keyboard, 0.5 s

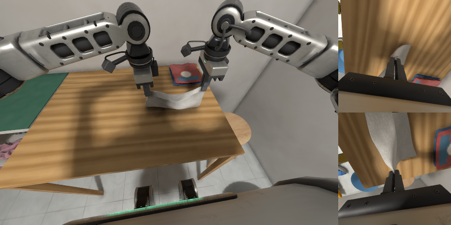R 131 280 343, -1 100 6, -12 -6 99, 4. L -80 282 318, -2 100 10, -20 -10 97, 5. Base. Head -8 52. Camera 443, 0 79 62, 100 0 0

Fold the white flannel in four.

R> a15 r15 s7 x4 L> a20 r16 s10 k1 e2 x1
